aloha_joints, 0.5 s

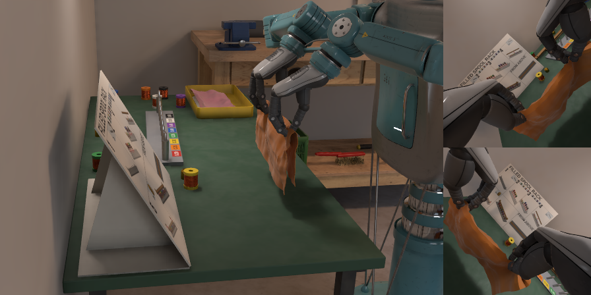R joints 94 4 -77 100 47 -99 79, 501 68 184, 0 0 -100, 99 13 0, 0, tips 15 39 123, 22 52 125, 4 53 124. L joints 101 63 -83 126 63 -75 58, 502 232 184, 0 0 -100, -99 15 0, 0, tips 15 -40 124, 22 -53 125, 5 -52 125. Torso joints 232. Base. Camera 844 1279 535, -18 -92 -34, -98 18 3
[1.757, 1.099, -1.449, 2.206, 1.095, -1.302, 1.013, 0.00, 0.015, -0.040, 0.124, 0.022, -0.053, 0.125, 0.005, -0.052, 0.125, 1.634, 0.073, -1.341, 1.742, 0.821, -1.723, 1.377, 0.00, 0.015, 0.039, 0.123, 0.022, 0.052, 0.125, 0.004, 0.053, 0.124, 0.232, 0.000, 0.000, 0.000]

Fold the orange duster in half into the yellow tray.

[1.757, 1.099, -1.449, 2.207, 1.095, -1.302, 1.013, 0.01, 0.016, -0.046, 0.121, 0.020, -0.046, 0.123, 0.005, -0.050, 0.123, 1.634, 0.073, -1.341, 1.743, 0.821, -1.723, 1.378, 0.00, 0.016, 0.046, 0.121, 0.020, 0.046, 0.123, 0.004, 0.053, 0.123, 0.232, -0.020, -0.151, -0.002]
